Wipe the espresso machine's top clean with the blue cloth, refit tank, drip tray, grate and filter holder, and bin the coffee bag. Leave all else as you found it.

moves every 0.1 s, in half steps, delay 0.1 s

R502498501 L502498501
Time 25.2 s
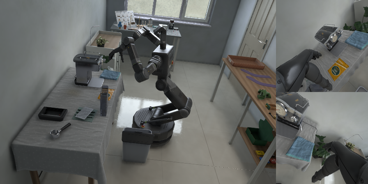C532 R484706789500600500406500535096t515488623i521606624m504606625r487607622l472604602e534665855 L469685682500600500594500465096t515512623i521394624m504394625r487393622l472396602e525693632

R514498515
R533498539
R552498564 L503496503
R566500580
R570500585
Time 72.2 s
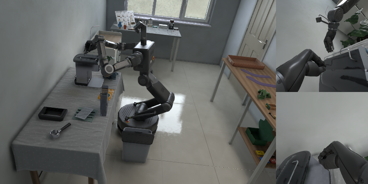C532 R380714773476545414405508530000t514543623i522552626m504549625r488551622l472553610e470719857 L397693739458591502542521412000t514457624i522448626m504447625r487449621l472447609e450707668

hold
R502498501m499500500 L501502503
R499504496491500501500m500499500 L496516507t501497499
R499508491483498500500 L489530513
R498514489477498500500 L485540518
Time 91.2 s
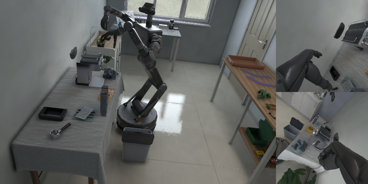C532 R424664838500600500486500401000t513543623i522551626m504551626r488551622l472553610e476646909 L450645662469591472592521466096t515512623i523394624m506394626r490460566l478461560e537664656

L500542470505470498500
L498544468505466498500
L498546468506464500500
L498546468506464500500
L500544468507464498500
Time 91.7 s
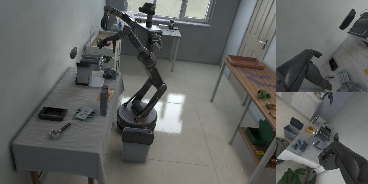C532 R424664838500600500486500401000t513543623i522551626m504551626r488551622l472553610e477646909 L450657654479593469598521496096t515512623i523394624m506394626r490460566l478461560e540669656

L498544468505464498500
L498542470504464499500
L499542472504464499500
L500540470505464498500
L498540470507464498500
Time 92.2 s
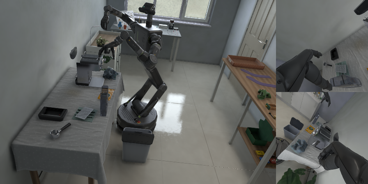C532 R424664838500600500486500401000t513543623i522551626m504551626r488551622l472553610e477646909 L450669646490594468593519530096t515512623i523394624m506394626r490460566l478461560e540673657

L498540470506464500500
L500540470504466499500
Rt501500499 L500540470505466498500
L500540470505464498500
Ri500498499 L499540472505464498500
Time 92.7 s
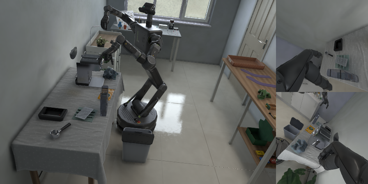C532 R424664838500600500486500401000t513543622i522551626m504550626r488551622l472553610e477646909 L450680638501596473579516559096t515512623i523394624m506394626r490460566l478461560e536677659

Ri500499500 L500540470507464498500
Ri500499500 L500538470506464500500
L500540470504464499500
Ri500498499 L500540470505466498500
Rt500501500 L498540468505464498500
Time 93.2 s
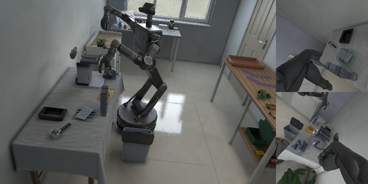C532 R424664838500600500486500401000t513542622i522551626m504550626r488551622l472553610e477646909 L450691630511597480555511583096t515512623i523394624m506394626r490460566l478461560e530679662

L498540468504464499500
Rt501502500 L498542468506464500500
L501544466506464500500
L501544466505466498500
L502546465505466498500
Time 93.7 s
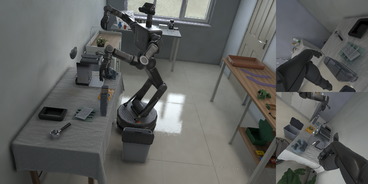C532 R423664838500600500486500401000t514543622i522551626m504550626r488551622l472553610e477646909 L450703622517598491524505597096t515512623i523394624m506394626r490460566l478461560e521680667

Ri499498499 L501544466504466499500
L502540471504470499500
L502530475503476499500
L501516484500486500500
L502506494
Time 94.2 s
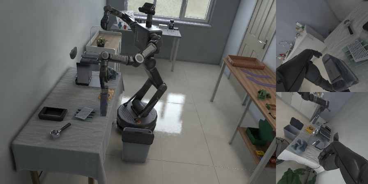C532 R423664838500600500486500401000t514543622i522551625m504550626r488551622l472553610e477646909 L450713615519598500498500600096t515512623i523394624m506394626r490460566l478461560e512677671

hold
L503500499500500500500
hold
hold
hold
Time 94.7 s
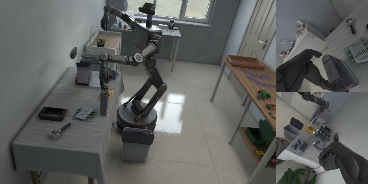C532 R423664838500600500486500401000t514543622i522551625m504550626r488551622l472553610e476646909 L450714614519598500497501600096t515512623i523394624m506394626r490460566l478461560e512677672

hold
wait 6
L502518501502498501500
L501538503
L499546504
L499542502
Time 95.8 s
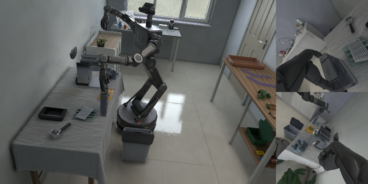C532 R423664838500600500486500401000t514543622i522551625m504550626r488551622l472553610e476646909 L450720615519598501496500600096t515512623i523394624m506394626r490460566l478461560e511679673

L502534501
L503526499
L503524499
L502522501
L502512501
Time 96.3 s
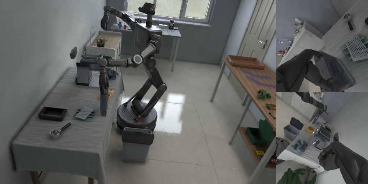C532 R423664838500600500486500401000t514543622i522551625m504550626r488551622l472553610e476646909 L449728615519598501496500600096t515512623i523394624m506394626r490460566l478461560e511682675

hold
L503500499
Li501500500
hold
Lt500492502i501504502m500503500
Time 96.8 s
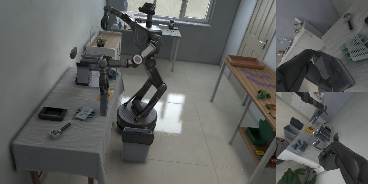C532 R423664838500600500486500401000t514543622i522551625m504550626r488551622l472553610e476646909 L449729615519598501496500600096t515512623i523394624m506394626r490460566l478461560e511682675

Lt500487502m500508500
Lt500487501i500503501m500511500
Lt500498501i500499500m500511500
Lt500497501i500502501m500501500
Lt501484502i500508502m500504500r500500499l501499498
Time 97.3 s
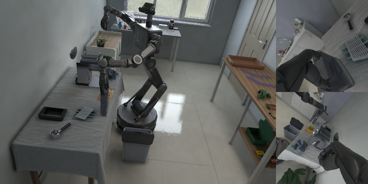C532 R423664838500600500486500401000t514543622i522551625m504550626r488551622l472553610e476646909 L450729615519598501496500600096t514510623i523394624m506402625r490460566l478461560e511682675

Lt501471502i500513503m500508500r500500497l501500497
Lt502463501i500516504m500514500l501500497
Li500516504r500500497l501500497
Lt501465501r500500497
Lr500500497l501500498
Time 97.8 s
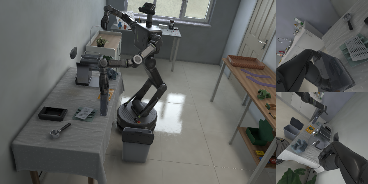C532 R424664838500600500486500401000t514543622i522551625m504550626r488551622l472553610e476646909 L449729615519598501496500600092t515507624i524396625m507403626r490460562l479461556e511682675

Lr500500497l500500498
hold
L503500499r500499497l500500498
L503496499
L503488499
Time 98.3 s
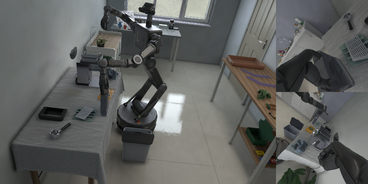C532 R423664838500600500486500401000t514543622i522551625m504550626r488551622l472553610e476646909 L450729615519598501496500600092t515507624i524396625m507403626r491460558l479461553e511683674

L501476498r499499499l500499499
L501460498e501480490
L500440500499504502500
L502424501500508500500m499514499r500499499l500499499
L503418497500514500500
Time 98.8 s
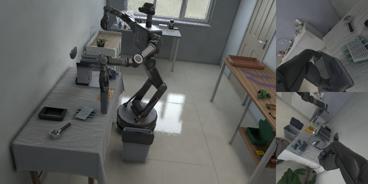C532 R423664837500600500486500401000t514543622i522551625m504550626r488551622l472553610e477646909 L449719615519598500499500600092t515507624i524396625m507402626r490459557l478460552e513679672

L503420497500520500500
L504428495500528500500r500499499l500499499
L504430493500534500500
L504438493500536500500
L506442496500538500500
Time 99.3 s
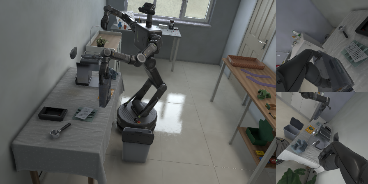C532 R423664837500600500486500401000t514543622i522551625m504550626r488551622l472553610e477646909 L450701613518598495525500597092t515507624i524396625m507403626r490457556l478458551e519675666

L505446498500538500500
L507446498500538500500
L506446500500538500500
L508444503500538500500
L508444507502538501500e526480486
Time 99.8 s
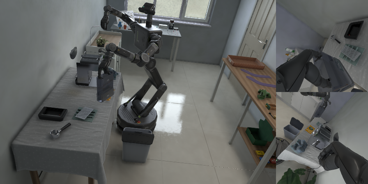C532 R423664837500600500486500401000t514543622i522551625m504550626r488551622l472553610e477646909 L451688612516598489557500582092t515507624i524396625m507403626r490457556l478458550e525671662

L509446510502538501500e524478485
L511448510500538500500
L513446513500538500500
L514444513500538500500
L516444516500538500500
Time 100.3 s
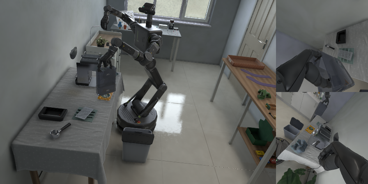C532 R423664837500600500486500401000t514543622i522551625m504550626r488551622l472553610e476646909 L453675615511598485582499557092t515507624i524396625m507403626r490457556l478458550e531667658

L518444517500538500500
L521446520500538500500
L523446520500538500500
L524444521500538500500
L526444524500538500500
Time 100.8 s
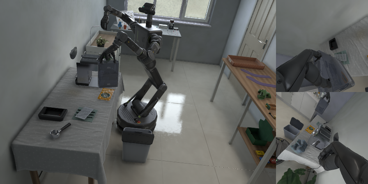C532 R423664837500600500486500401000t514543622i522551625m504550626r488551622l472553610e476646909 L458662619505598482597499524092t515507624i524396625m507403626r490457556l478458550e534662657

L528444524500538500500
L532446524500538500500
L534446524500538500500
L536446525500538500500
L538446526500540500500
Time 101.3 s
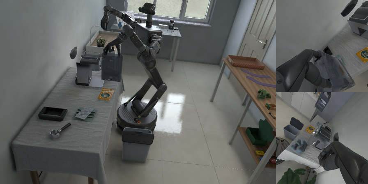C532 R424664837500600500486500401000t514543622i522551625m504550626r488551622l472553610e476646909 L465649625498598481599499489092t515507624i524396625m507403626r490457556l478458550e536656656

L540446526500538500500e511468498
L540446526500536500500e518458498
L538448524500534500500e516456497
L537454521500532500500e513460498
L530462519500528500500e513466500
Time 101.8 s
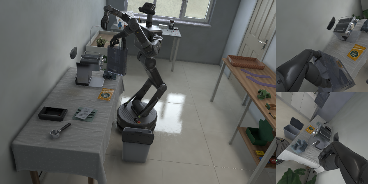C532 R424664837500600500486500401000t514543622i522551625m504550626r488551622l472553610e477645910 L475637631492598482590499456092t515507624i524396625m507402626r490457556l478458550e540646655

L523470514500520500500e513470500
L515476512500514500500e510476501
L510482508500508500500e508482501
Le504492501
L503492503
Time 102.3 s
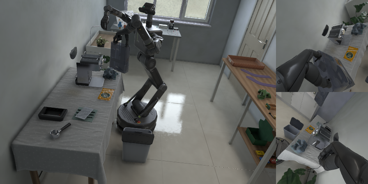C532 R424664837500600500486500401000t514543622i522551625m504550626r488551622l472553610e477646909 L479633633490598484584499446092t515507624i524396625m507402626r490457556l478458550e542641655

hold
hold
hold
hold
hold
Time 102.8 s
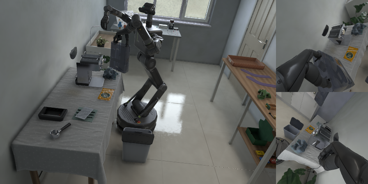C532 R424664837500600500486500401000t514543622i522551625m504550626r488551622l472553610e476646909 L479633633490598484584499446092t515507624i524396625m507402626r490457556l478458550e542641655

L502492505
hold
hold
hold
B499501496
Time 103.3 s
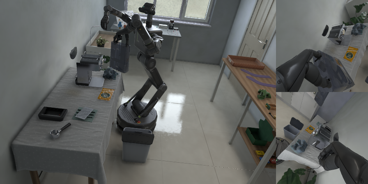C532 R424664837500600500486500401000t514543622i522551625m504550626r488551622l472553610e476646909 L479633634490598484584499446092t515507624i524396625m507402626r490457556l478458550e542641655

B494503486
B488506471
B482510456
B478513443
B475514436
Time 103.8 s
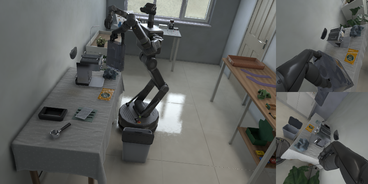C532 R436665849500600500476500403000t514543622i522551625m504550626r488551622l472553610e493646914 L469633640489598485578499438092t515507624i524396625m507403626r490457556l478458550e537641655

B473515431
B472516429
B473516433
B475515438
B480512448
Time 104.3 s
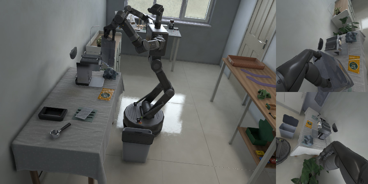C532 R476664871499600500450500414000t514543622i522551625m504550626r488551622l472553610e552646918 L451633662485598489558499418092t515507624i524396625m507403626r490457556l478458550e517641657

B485508460
B490505475
B496502489
B502503491
B507506482
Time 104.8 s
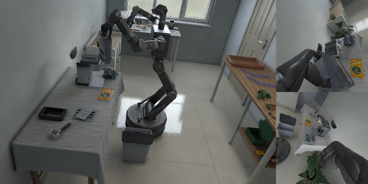C532 R490664876499600500442500418000t514543622i522551625m504550626r488551622l472553610e569646916 L445633670484598490550499414092t515507624i524397625m507403626r490457556l478458550e511641659

B511511467
B514515454
B517518444
B520520436
B522522431
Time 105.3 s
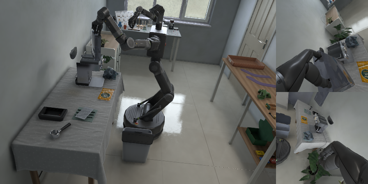C532 R500664880499600500428500430000t514543622i522551625m504550626r488551622l472553610e585646905 L419633685482598493534499406092t515507624i524397625m507403626r490457556l478458550e482641663

B524523427
B524523427
Lt501465501i500513503m499514499 B523522428
B521521433
B519519440
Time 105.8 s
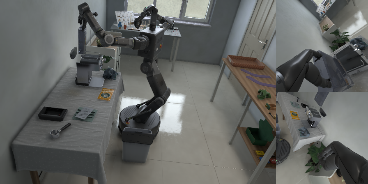C532 R515664882500600500412500452000t514543622i522551625m504550626r488551622l472553610e605646883 L385633717482598498507499400092t515507624i524396625m506403626r490457556l478458550e440641678

B516516449
B512512461
B508508474
B504504487
hold
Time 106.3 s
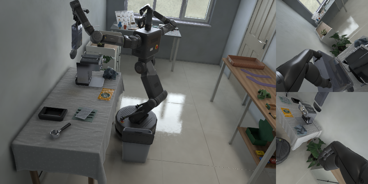C532 R523664882500600500407500464000t514543622i522551625m504550626r488551622l472553610e613646871 L372633735481598501494499400092t515507624i524396625m506403626r490457556l478458550e422641690

hold
hold
hold
hold
hold
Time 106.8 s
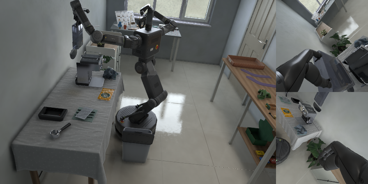C532 R524664882500600500407500464000t514543622i522551625m504550626r488551622l472553610e612646871 L373633735481598500494499400092t515507624i524396625m506402626r490457556l478458550e422641690

hold
hold
hold
hold
Le506488487
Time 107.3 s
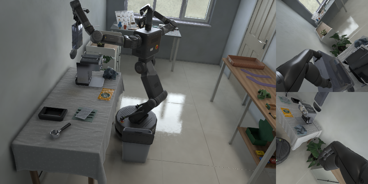C532 R524664882500600500407500464000t514543622i522551625m504550626r488551622l472553610e612646871 L373633735481598500494499400092t515507624i524396625m506402626r490457556l478458550e422641690

Le510478478
Le513476475
Le515478475
Le514478477
Le516476478
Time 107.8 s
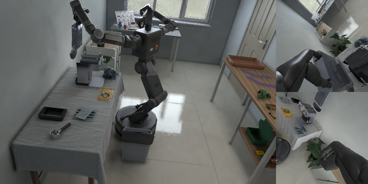C532 R524664882500600500407500464000t514543622i522551625m504550626r488551622l472553610e612646871 L373633735481598500494499400092t515507624i524396625m506402626r490457556l478458550e426636684

Ri500498500 Le515476482
Le513478486
Ri500497499 Le513478487
Le515476486
Le515474488
